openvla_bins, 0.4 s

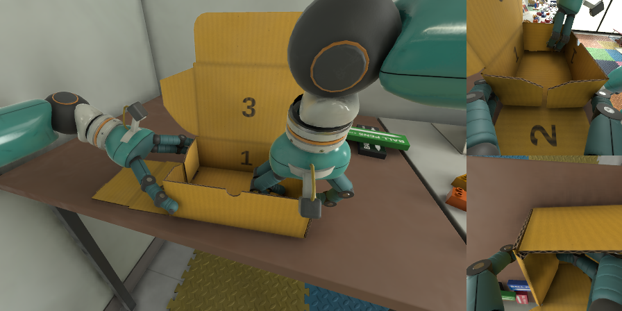R 101 73 324, 10 65 75, -98 -7 19, 37, tips 0 -27 128, 12 28 130, -12 25 130. L -80 33 367, 89 46 8, -21 55 -81, 126, tips 0 78 143, 12 -78 143, -12 -75 144. Base. Head 13 34. Camera 1048, 0 -83 -56

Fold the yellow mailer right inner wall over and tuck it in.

129 128 127 131 121 133 63 128 129 128 128 127 128 128 127 129 128 128 128 128 128 128 245 128 123 129 128 134 130 128 132 128 128 128 128 128 128
